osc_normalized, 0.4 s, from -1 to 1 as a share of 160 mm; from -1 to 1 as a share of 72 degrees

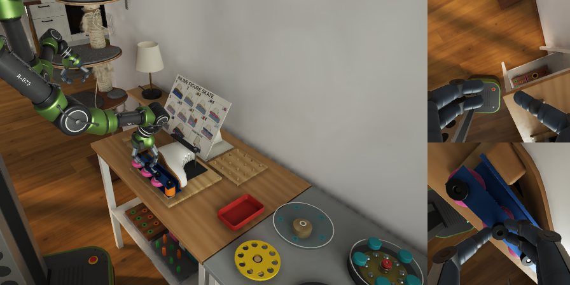R 473 43 106, 6 -2 -100, 98 -19 6, 17, tips 0 -18 145, 12 16 146, -12 16 146. L 204 601 249, 0 0 -100, 100 -7 0, 38, tips 0 28 129, 12 -27 131, -12 -27 130. Base. Camera 406 -1080 960, 25 79 -56, 96 -28 3

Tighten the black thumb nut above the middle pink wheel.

[0.008, 0.007, 0.000, -0.006, -0.003, -0.625, 0.97, 0.000, 0.000, 0.000, 0.000, 0.000, 0.000, 0.000, 0.000, 0.000, 0.000, 0.000, 0.000, 0.000, 0.000, 0.000, 0.39, 0.000, 0.000, 0.000, 0.000, 0.000, 0.000, 0.000, 0.000, 0.000, 0.000, 0.000, 0.000]
